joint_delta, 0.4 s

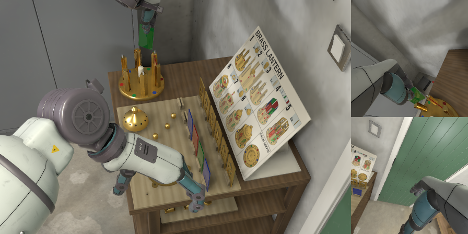R joints 79 97 -54 132 67 -81 64, 491 -488 429, 0 -1 -100, 90 -44 0, 119, tips 21 -14 152, 30 130 154, 6 130 155. L joints 82 46 -77 109 39 -111 104, 686 260 232, -4 10 -99, -62 -79 -5, 0, tips 22 -46 153, 30 -63 155, 6 -65 154. Torso joints 543. Base. Camera 382 -878 1109, 22 62 -75, 95 -32 2

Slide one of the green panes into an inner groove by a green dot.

Rt500500500m500500500 L498501500496499493505501t503476491i499516493m500507496 B500500500
